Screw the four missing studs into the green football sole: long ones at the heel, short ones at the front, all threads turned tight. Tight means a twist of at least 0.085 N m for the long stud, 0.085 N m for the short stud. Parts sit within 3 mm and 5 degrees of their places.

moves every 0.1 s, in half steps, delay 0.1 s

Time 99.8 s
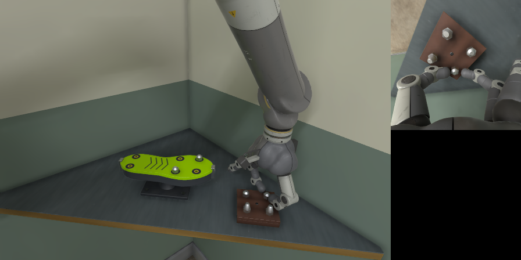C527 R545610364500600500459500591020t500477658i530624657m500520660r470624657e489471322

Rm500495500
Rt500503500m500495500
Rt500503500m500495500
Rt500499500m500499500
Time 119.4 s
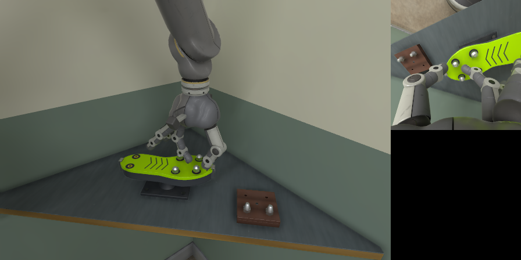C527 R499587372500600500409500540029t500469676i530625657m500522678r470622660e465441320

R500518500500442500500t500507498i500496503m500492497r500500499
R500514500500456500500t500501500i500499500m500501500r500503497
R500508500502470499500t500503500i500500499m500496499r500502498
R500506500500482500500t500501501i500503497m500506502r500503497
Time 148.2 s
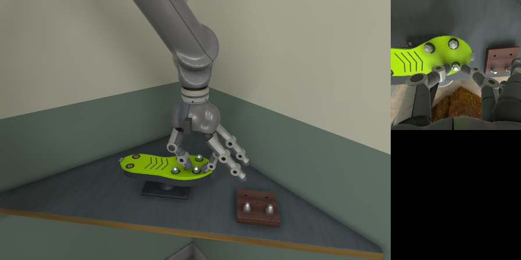C527 R499590372500600500600500490023t500476675i530623658m500522678r470621660e443445344

R500500500500396500500
R502500499500394500500
R500500500500394500500r500503497
R500500500500396500500
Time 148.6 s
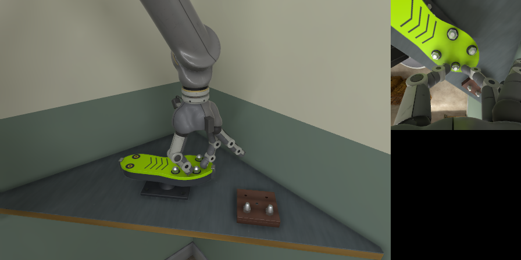C527 R500590373500600500574500567023t500476675i530625657m500522678r470621660e450443337

R499500498500396500500
R500498500500396500500r500503497
R500498500500404500500
R500500500500442500500
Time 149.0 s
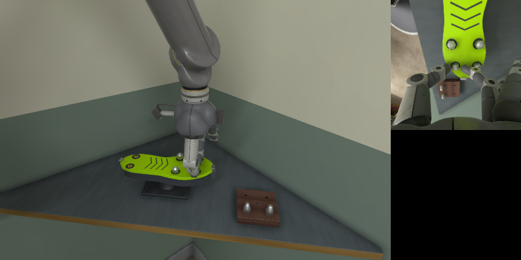C527 R499590373500600500504500600023t500476675i530625657m500522678r470619662e457442330

R500500500498480501500r500503497
R500500500
Rr500503497
Rt500503500m500496500r500507494
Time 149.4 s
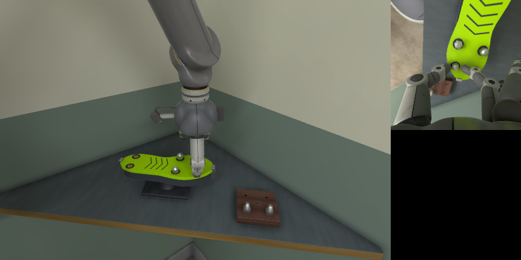C527 R499590373500600500495500600023t500476675i530625657m500522678r470618663e458442330

R500500500500504500500t500504500
R500500500500506500500m500495500
R500500500500510500500t500504500m500495500
R500498500502518499500t500504500m500495500
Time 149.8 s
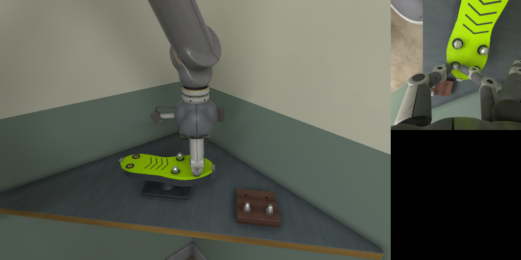C527 R500590373500600500500500600014t500480675i530625657m500517678r470625657e458442330

R500498500502538499500m500495500
R499500498500562500500t500499500m500499499
R499504498498580501500t500503499i500498501m500493497r500498501
R500508500500592500500i500496503r500496503
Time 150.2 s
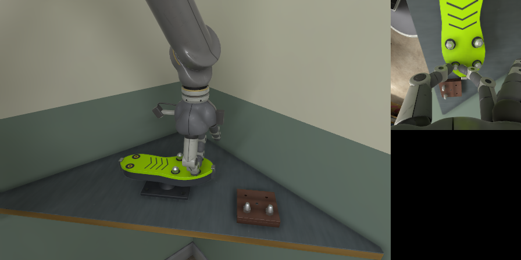C527 R500590372500600500543500590011t500481675i530624658m500516678r470624658e454443333

R499508498500596500500t500504499i500495504r500495504e471510535
R499510498500596500500i500493505r500493505
R499510498500596500500i500494505r500494505
R499510498500598500500i500494504m500493498r500494504
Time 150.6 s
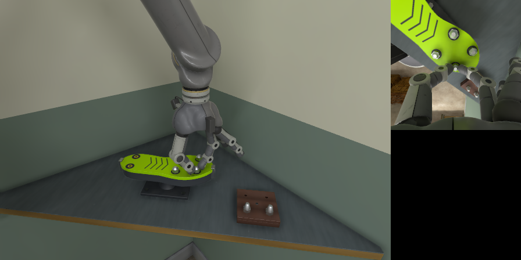C527 R500591372500600500593500536009t500482675i530616663m500515678r470617663e448444340

R499510498500598500500
R499510498500594500500
R497510500500584500500
R497510500500572500500i500499501r500499501
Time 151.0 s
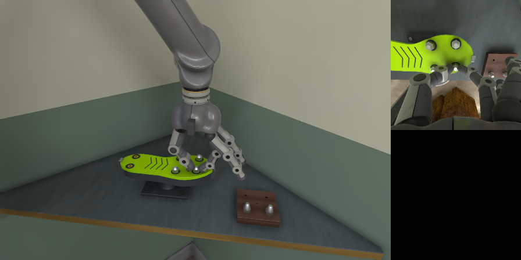C527 R500591372500600501594500466009t500482675i530613666m500515678r470613666e441446346

R498510501498568501500
R498510501498566501500
R498510501499566498500
R497510500499566498500e469522529
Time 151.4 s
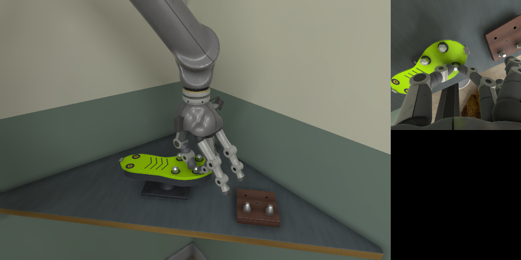C527 R500591372500600500564500423009t500482675i530612667m500515678r470612666e436449350

R498510501500566500500e472524529
R498510501500562500500
R498508501498538501500
hold
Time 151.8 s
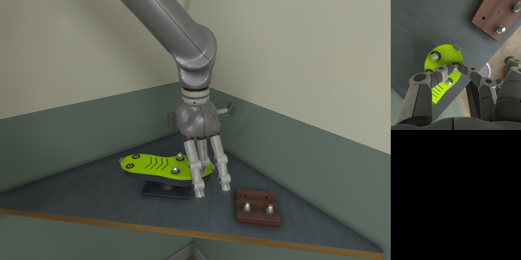C527 R500591372500600500527500404010t500482675i530612667m500515678r470612667e431453355

R498510501500500500500
hold
hold
R498510501498512501500
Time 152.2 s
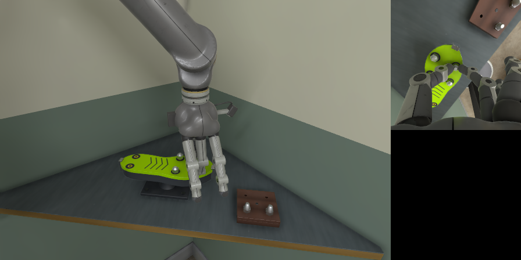C527 R500591372500600501526500403009t500482675i530612667m500515678r470612667e431453355

R498510501498524501500
R498510501500518500500
R498510501500512500500
R498510501498522501500
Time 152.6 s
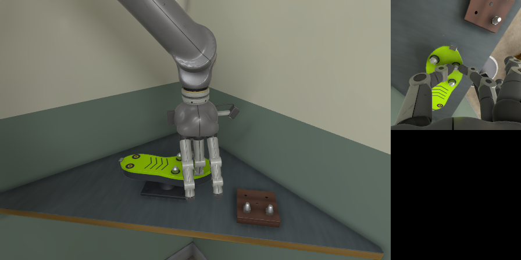C527 R500591372500600501511500401009t500482675i530612667m500516678r470612667e429454356

R498510501498536501500
R498510501500542500500
R498510501500540500500
R498510501500524500500
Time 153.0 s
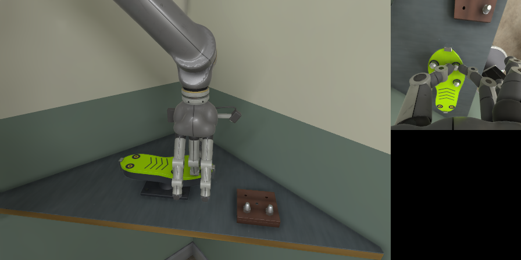C527 R500591372500600500481501402009t500483675i530612667m500516678r470612667e426457359

hold
R498510501498500501500
hold
hold
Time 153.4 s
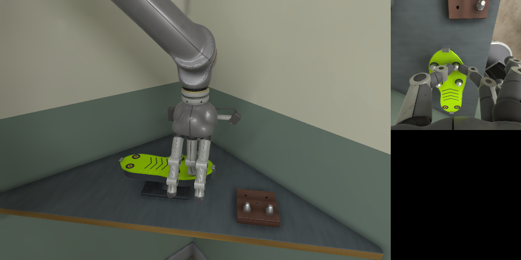C527 R500591372500600500478500403009t500483675i530612667m500516678r470612667e426457359

R498506501500496500500t500502499m500494498
R498502501500490500500t500501500m500498500
R498500501498476501500t500499500m500501500
R500498500498462501500t500498500m500502500
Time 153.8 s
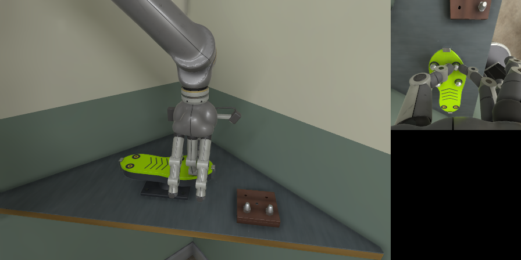C527 R499590372500600500486500401011t500482675i530612667m500517678r470612667e426456358

R500498500500444500500t500496500m500503500
R499500498500428500500t500495500m500504500
R500500497501414502500t500497500
R502500499501404502500t500498500i500505497r500505497
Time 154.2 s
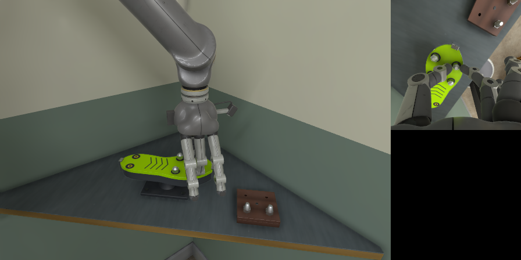C527 R499590372500600500539500408019t500478675i530612667m500521678r470612667e432451353

R502500499500400500500t500498501i500509494r500508494
R500500500500400500500i500509493m500501500r500509493
R498500501500400500500i500506495r500507494
R500498500500400500500t500499500i500504497r500505496
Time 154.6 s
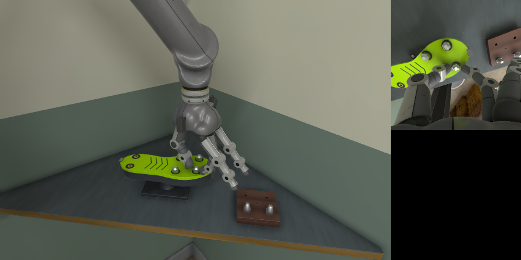C527 R499590373500600500593500462022t500476676i530620661m500522678r470621660e440446346

R500500497500402500500i500505496
R500500500500402500500i500503497
R500500500500400500500e529492475
R500500500501400502500i500502498
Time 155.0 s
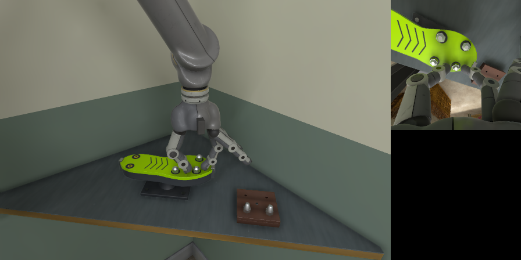C527 R500590372501600500592499539023t500476676i530622659m500522678r470624657e447444340

R500500500500402503500
R502500499500400500500
R500500500500400500500
R500500500500400500500
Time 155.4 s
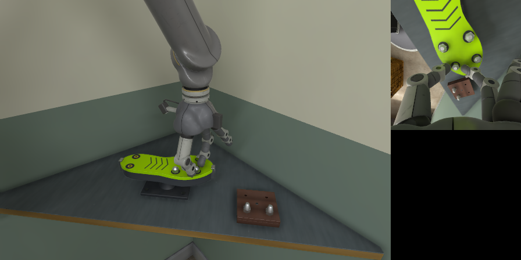C527 R499590372500600500538500593023t500476676i530623658m500522678r470624657e455442333

R500500500500402500500
R500500500500402500500
R500498500500400500500
R500498500500400500500
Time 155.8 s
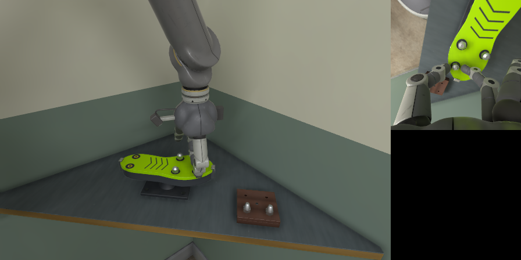C527 R499590373500600500461500592023t500476676i530623658m500522678r470624657e461442327

R500500500500402500500e523502477
R500500500500408500500
R500500500500444500500
hold
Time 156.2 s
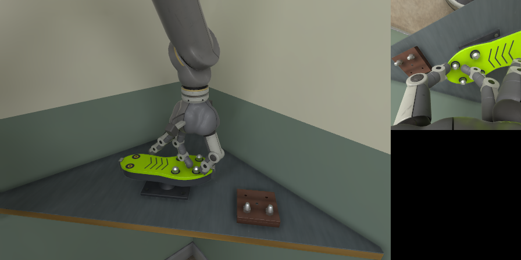C527 R499590373500600500414500551023t500476676i530623658m500522678r470624657e466443322

hold
Rt500504500i500501499m500495500
R500502497500506500500t500505500
R500502497500510500500t500505500m500495500
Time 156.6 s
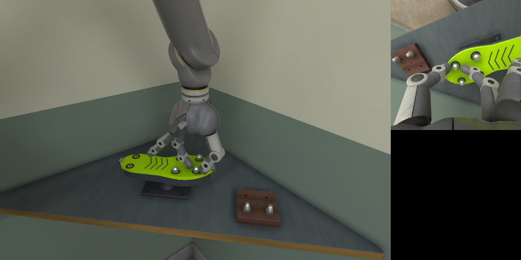C527 R499590372500600500415500553017t500478676i530623659m500519678r470624657e466443322

R500500500500518500500t500505500i500502498m500495500
R498502501500538500500t500505500m500494500
R500502500500562500500t500505500m500500499
R500500500500582500500t500503499m500496498
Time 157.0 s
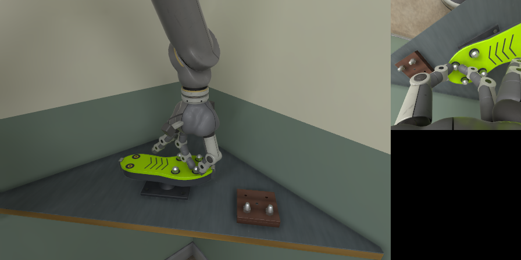C527 R499590372500600500434500575011t500482676i530622660m500517679r470624657e463442325

R500498500500598500500t500504498i500500499m500491497r500496503
R498498501500602500500i500499501m500490497r500494505
R498500501500602500500i500498501r500492506e467500530
R499502498500602500500m500492497r500493505
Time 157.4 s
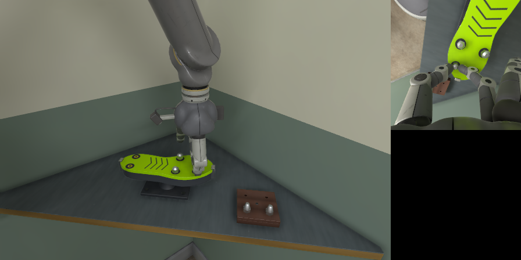C527 R499590373500600500505500600008t500483676i530619662m500514678r470619662e457442330

R499504498500600500500t500505498i500499500r500495504
R500508497500588500500i500495504r500497503
R500512497500574500500
R500512497500568500500
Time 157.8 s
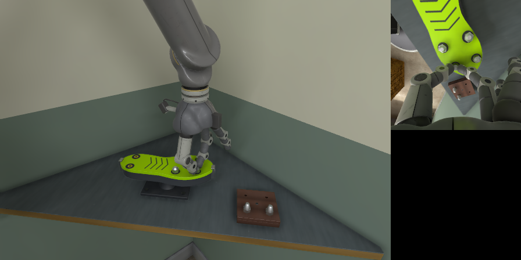C527 R499590373500600500568500574006t500484675i530615665m500513677r470614666e452443336

R500512497500566500500i500497502r500500499
R500514497498566501500
R500514497498568501500r500499500e479514529
R501514494500568500500e476514528
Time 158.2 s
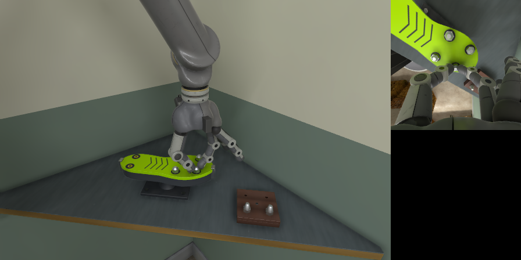C527 R500590373500600500595500530006t500484675i530612667m500513677r470613666e447444340

R498512494500562500500e481514524
R499512496498538501500e492510516
R499512496498514501500
hold
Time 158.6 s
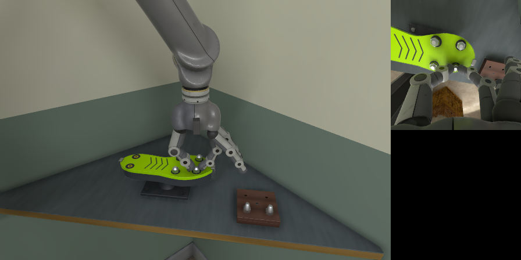C527 R500590373500600501600500500006t500484675i530612667m500513677r470612666e444445343

hold
R498512497498512501500
R498512497498528501500
R498512497498550501500
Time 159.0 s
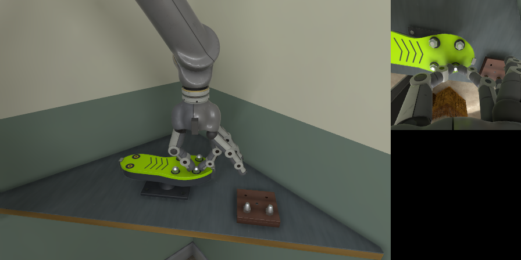C527 R500590373500600500599500489006t500484675i530612667m500514677r470612666e443446344

R499512496498570501500
R498512497500574500500
R498512494498570501500
R495512494498568501500
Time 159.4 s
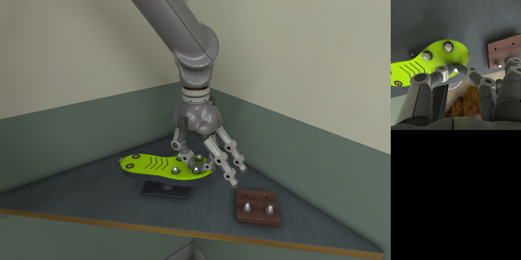C527 R500590373500600501580500440006t500484675i530612667m500513677r470612666e438448349

R492512493498568501500m500495500
R491510492498568501500
R490512493500568503500
R491512494500568503500
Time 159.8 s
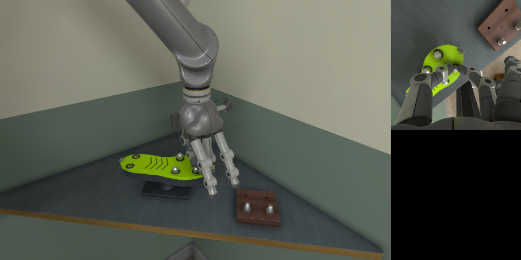C527 R500590373501600501538500408007t500484675i530612667m500514677r470612666e433451353

R492512496498562501500
R492512499498538501500
hold
hold
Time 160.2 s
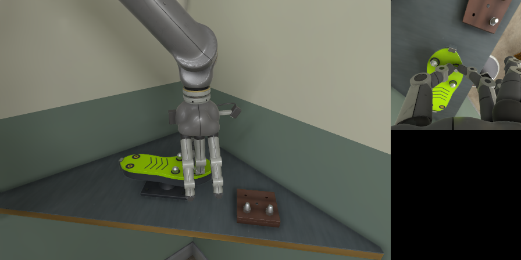C527 R501590372501600501509500400006t500484675i530612667m500514677r470612666e429454356

R489508498t500503499m500496499
R489504498500496503500t500501500m500499500
R489502498500494503500t500499500m500501500
R489502498500492503500t500498500m500502500
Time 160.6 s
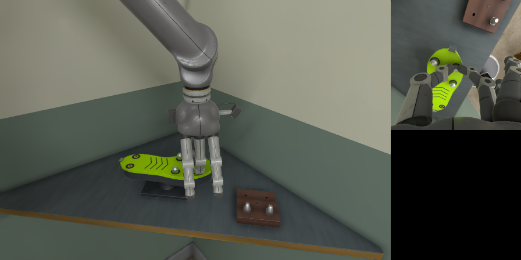C527 R500590372501600501511501401008t500483675i530612667m500514678r470612666e429453355

R492502499498488501500t500496500m500503500
R494502499498482501500t500495500m500504500
R497502500498460501500t500494500i500506496m500506500r500506496
R499502498500442500500i500509493m500507500r500509493e519490486
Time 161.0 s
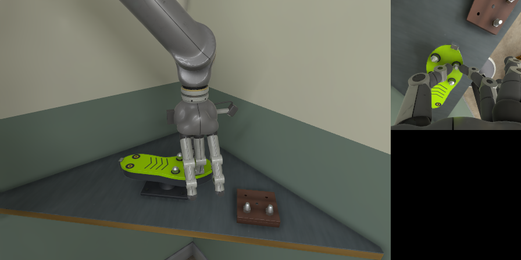C527 R499590372500600500528500404017t500478675i530614666m500519678r470613666e431452354

R500502500501458502500i500509493m500505500r500509493
Ri500507494m500501500r500507495
R500500500500498500500t500499501r500504497
Rr500502498
